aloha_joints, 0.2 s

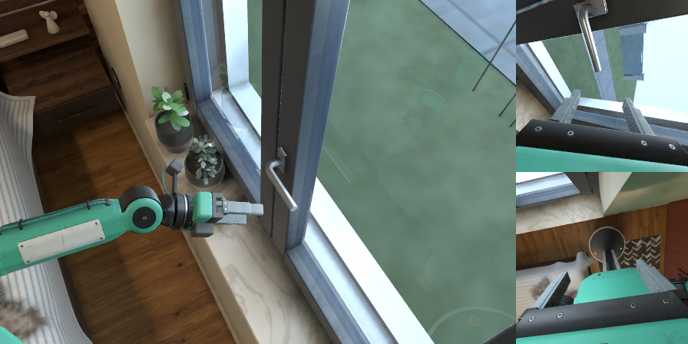R joints 147 15 -89 98 -34 97 -93, 349 29 1667, 0 -1 -100, 0 -100 1, 110. L joints 68 125 -67 128 137 -22 36, 454 522 1472, 87 -28 -39, 27 -38 88, 70. Torso joints 930. Camera 265 122 2294, 26 49 -83, 88 -47 0
[1.184, 2.182, -1.168, 2.226, 2.387, -0.388, 0.634, 0.64, 2.559, 0.270, -1.548, 1.709, -0.598, 1.697, -1.623, 1.00, 0.930]

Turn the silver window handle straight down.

[1.281, 2.128, -1.405, 2.266, 2.370, -0.025, 0.663, 0.64, 2.559, 0.272, -1.548, 1.711, -0.598, 1.697, -1.623, 1.00, 0.930]
